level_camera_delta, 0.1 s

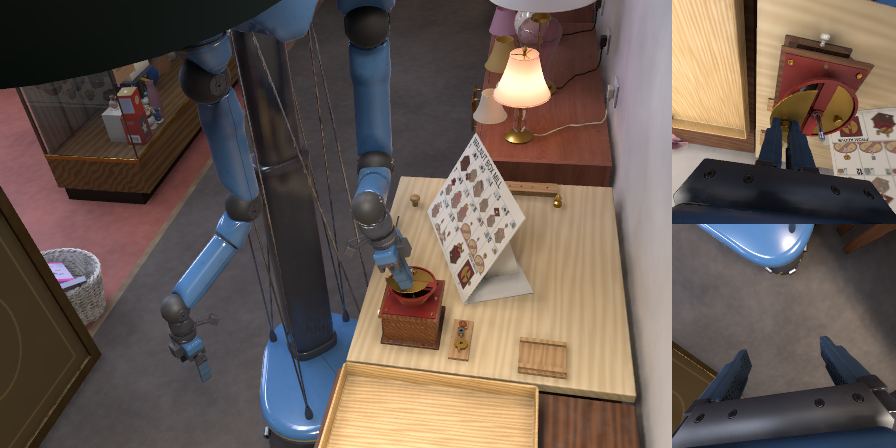R -536 1408 1225, 0 100 0, 68 0 -73, 94. L 52 1104 1177, 33 94 -10, 24 1 97, 12. Base. Camera 2111, -6 61 79, 99 10 0

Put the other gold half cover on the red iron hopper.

R500501499500500500500 L499501498500500500488 B493504519
